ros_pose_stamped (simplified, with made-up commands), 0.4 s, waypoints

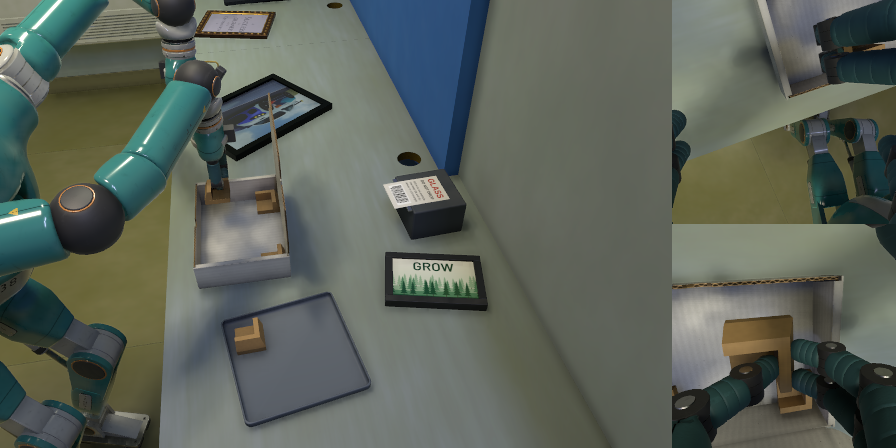R 412 258 111, -6 16 -99, -34 93 17, 5, tips 0 -11 145, 12 12 146, -12 11 146. L 339 325 175, 0 -17 -98, 1 -98 17, 126, tips 0 75 145, 12 -74 147, -12 -74 147. Base. Camera 791 -536 787, -13 72 -69, 98 17 -1
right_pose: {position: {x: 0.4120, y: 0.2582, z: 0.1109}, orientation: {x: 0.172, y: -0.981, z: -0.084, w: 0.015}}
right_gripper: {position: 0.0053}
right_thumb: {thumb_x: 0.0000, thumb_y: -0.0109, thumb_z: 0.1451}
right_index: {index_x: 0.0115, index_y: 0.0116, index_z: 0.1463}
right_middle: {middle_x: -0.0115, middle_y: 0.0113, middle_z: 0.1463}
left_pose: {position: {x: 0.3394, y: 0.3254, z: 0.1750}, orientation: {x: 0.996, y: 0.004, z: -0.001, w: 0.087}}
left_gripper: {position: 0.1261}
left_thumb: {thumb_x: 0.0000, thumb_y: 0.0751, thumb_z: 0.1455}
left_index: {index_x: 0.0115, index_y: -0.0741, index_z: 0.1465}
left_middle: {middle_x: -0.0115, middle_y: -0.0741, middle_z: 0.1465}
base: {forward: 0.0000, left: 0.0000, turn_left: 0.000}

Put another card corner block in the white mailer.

right_pose: {position: {x: 0.4134, y: 0.2579, z: 0.0718}, orientation: {x: 0.174, y: -0.981, z: -0.084, w: 0.015}}
right_gripper: {position: 0.0000}
right_thumb: {thumb_x: 0.0000, thumb_y: -0.0034, thumb_z: 0.1418}
right_index: {index_x: 0.0115, index_y: 0.0060, index_z: 0.1438}
right_middle: {middle_x: -0.0115, middle_y: 0.0061, middle_z: 0.1444}
left_pose: {position: {x: 0.3393, y: 0.3255, z: 0.1750}, orientation: {x: 0.996, y: 0.004, z: -0.001, w: 0.088}}
